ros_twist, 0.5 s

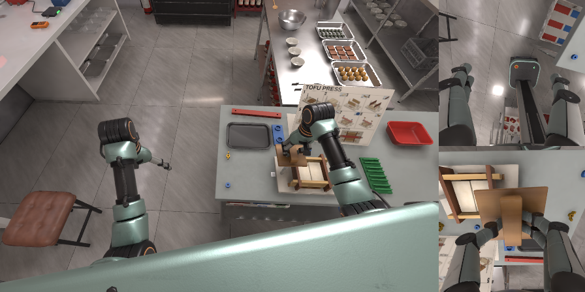R 459 -379 1003, 0 0 -100, 18 98 0, 24, tips 0 -20 145, 12 21 146, -12 21 146. L 448 194 1056, 0 0 -100, 0 -100 0, 126, tips 0 75 145, 12 -74 147, -12 -74 147. Base. Camera 121 -13 1689, 52 -9 -85, -17 -99 0

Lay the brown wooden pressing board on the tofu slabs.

right_twist: {linear: {x: -0.068, y: -0.202, z: -0.067}, angular: {x: -0.01, y: 0.01, z: -0.05}}
right_gripper: {position: 0.009}
right_thumb: {thumb_x: 0.000, thumb_y: 0.000, thumb_z: 0.000}
right_index: {index_x: 0.000, index_y: 0.000, index_z: 0.000}
right_middle: {middle_x: 0.000, middle_y: 0.000, middle_z: 0.000}
left_twist: {linear: {x: 0.000, y: -0.001, z: 0.000}, angular: {x: 0.00, y: 0.00, z: 0.00}}
left_gripper: {position: 0.126}
left_thumb: {thumb_x: 0.000, thumb_y: 0.000, thumb_z: 0.000}
left_index: {index_x: 0.000, index_y: 0.000, index_z: 0.000}
left_middle: {middle_x: 0.000, middle_y: 0.000, middle_z: 0.000}
cmd_vel: {linear: {x: 0.000, y: 0.000}, angular: {z: 0.000}}
